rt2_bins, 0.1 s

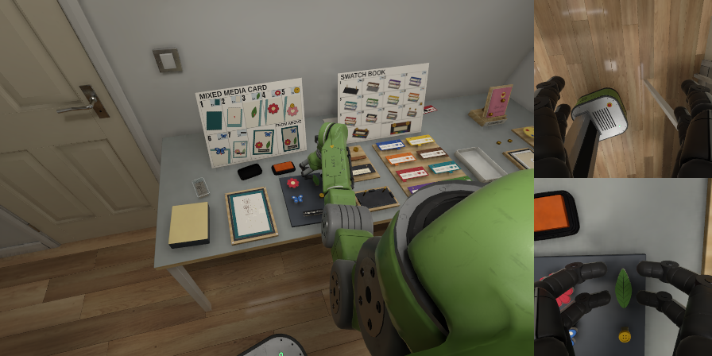R 572 -484 840, 23 -7 -97, -30 -96 0, 30, tips 18 -23 131, 18 23 130, -18 23 130, -18 -23 131. L 363 510 986, 8 3 -100, 93 -37 6, 126, tips 18 74 147, 18 -74 147, -18 -74 147, -18 74 147. Base. Head -27 51. Camera 101 -35 1583, 56 -29 -78, -45 -89 0

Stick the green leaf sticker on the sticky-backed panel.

0 128 128 123 128 128 130 207 128 133 128 128 124 128 128 124 128 128 132 128 128 128 128 128 128 128 0 128 128 128 128 128 128 128 128 128 128 128 128 128 128 128 128 128
